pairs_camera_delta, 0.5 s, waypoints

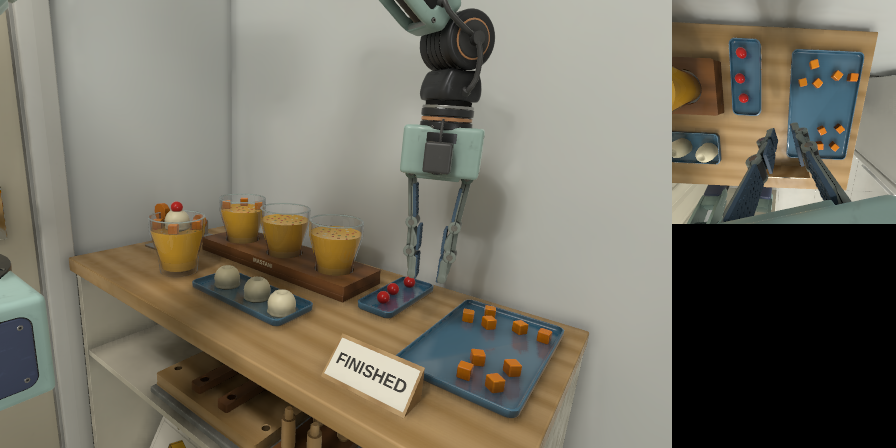R 126 54 584, -6 97 25, 94 14 -32, 26. Base. Camera 298, 6 -97 -25

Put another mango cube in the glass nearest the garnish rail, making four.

position x=+55 y=+57 z=-52 rotation rx=+0.9 ry=-11.8 rz=-3.7 | base forward=+0 left=+0 turn_left=+0.0
